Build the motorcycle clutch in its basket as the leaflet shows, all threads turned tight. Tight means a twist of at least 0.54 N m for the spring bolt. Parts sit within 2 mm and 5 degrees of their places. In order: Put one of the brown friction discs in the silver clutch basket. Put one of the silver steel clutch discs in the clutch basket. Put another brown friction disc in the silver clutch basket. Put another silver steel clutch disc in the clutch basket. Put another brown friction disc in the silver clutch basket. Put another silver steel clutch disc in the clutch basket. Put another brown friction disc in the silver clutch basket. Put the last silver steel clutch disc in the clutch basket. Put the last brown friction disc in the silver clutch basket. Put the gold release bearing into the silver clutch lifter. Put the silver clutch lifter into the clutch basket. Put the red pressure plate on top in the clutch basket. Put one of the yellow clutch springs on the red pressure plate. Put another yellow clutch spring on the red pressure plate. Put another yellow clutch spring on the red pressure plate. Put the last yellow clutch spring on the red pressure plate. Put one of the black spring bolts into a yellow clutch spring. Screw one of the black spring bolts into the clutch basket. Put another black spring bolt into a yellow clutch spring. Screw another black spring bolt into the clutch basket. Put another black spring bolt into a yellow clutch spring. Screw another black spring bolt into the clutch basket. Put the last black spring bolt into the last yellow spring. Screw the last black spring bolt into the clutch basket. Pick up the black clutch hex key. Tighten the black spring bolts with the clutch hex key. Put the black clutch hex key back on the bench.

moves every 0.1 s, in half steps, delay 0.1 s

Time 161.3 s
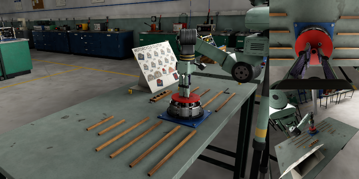C519 R557588496499600500562500578022e577539583

R502500500
R500502500
hold
hold
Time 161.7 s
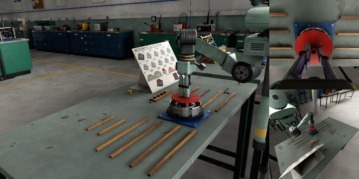C519 R557589496500600500562500578022e577539584

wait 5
R502498500
hold
hold
R502504500
R502508500
R502506500
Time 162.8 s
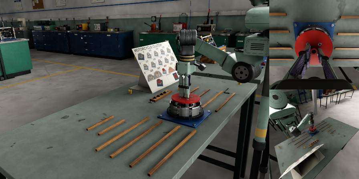C519 R557589496500600500562500578022e577539584

R502502500500498498510
R502502500500498500506
R500500500500500500500
R500500500
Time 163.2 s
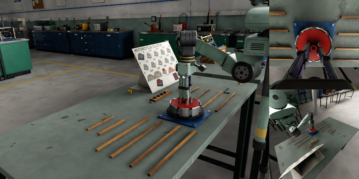C519 R557590496500600500561500579029e577540584

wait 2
R500498500
R500486500
R500474500
R500470500
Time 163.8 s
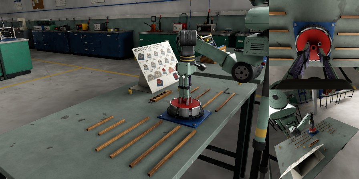C519 R557589496500600500562500579028e577540584

R500474500
R500484500
hold
hold
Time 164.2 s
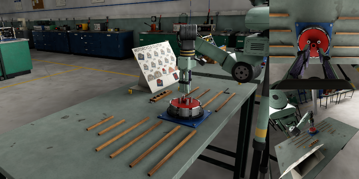C519 R557583496500600500562500579028e578538583

hold
hold
R502504522500488500508
R506506548500474500500
R509510574500458500500e534546558
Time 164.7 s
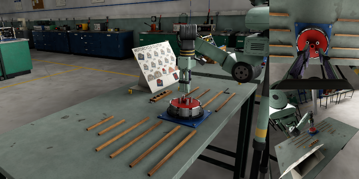C519 R558584501500600500554500584031e580541587

R510512590500448500500e557540568
R511514604502442500500e587518574
R512514610502438500500e601516573
R515516611502436500500e609512564
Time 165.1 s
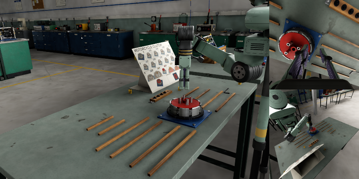C519 R560586520500600500520500598036e591547599

R512516610502436500500e615506554
R513514612502436500500e619500543
R515514611502436498500e619496531
R514514609502438498500e610498520
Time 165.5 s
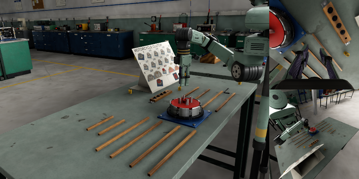C519 R563590544500600499472500596036e616549611

R512514610502436500500e601506514
R512514610502436500500e593500506
R512514610502436500500e584506503
R511514604502440500500e571508500
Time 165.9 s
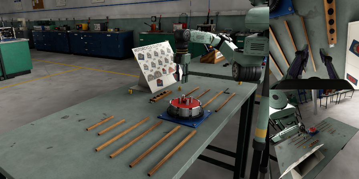C519 R566593571500600500427500568036e643551615

R511512592500448500500e555508497
R507508572502458502500e536512499
R504506548502472502500e524500497
R501504524502486500500e511490496
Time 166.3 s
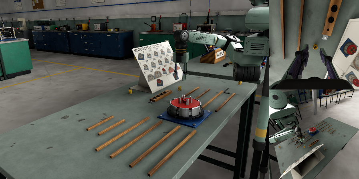C519 R568595586500600500410500544036e651553615

hold
hold
R500500500
hold
hold
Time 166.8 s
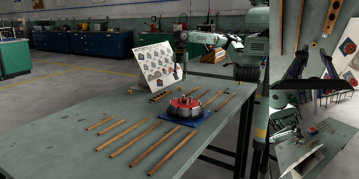C519 R568596588500600500409500540036e653551614

hold
R498524498
R498546498498498500500
R498548500
R500542500
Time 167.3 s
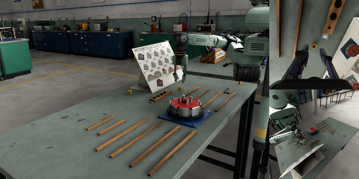C519 R568601588500600500408500540036e652555615

R500534498e502510502
R500530500
R500518502
hold
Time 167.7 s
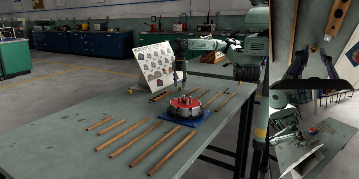C519 R567609588500600499408500540036e653559616

hold
R500498500500500500474
hold
hold
